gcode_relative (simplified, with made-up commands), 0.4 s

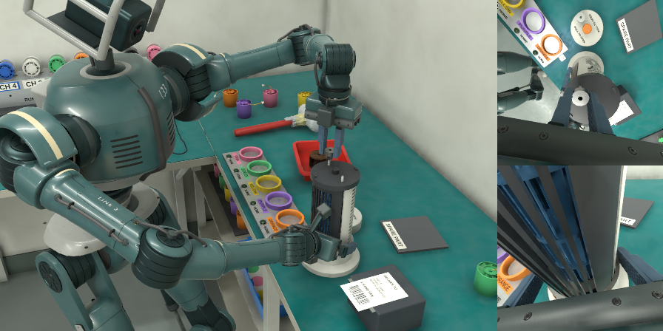R 435 241 62, 0 88 -47, 100 0 0, 107. L 408 268 279, -1 0 -100, 100 5 -1, 23. Base. Camera 867 -685 871, -50 70 -52, 82 57 -2

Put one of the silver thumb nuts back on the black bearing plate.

T1 G91 G1 X0.0 Y0.0 Z0.0 A0.0 B0.0 C0.0 S99.5
T2 G91 G1 X-0.6 Y-0.5 Z-10.7 A0.0 B0.0 C0.0 S21.0
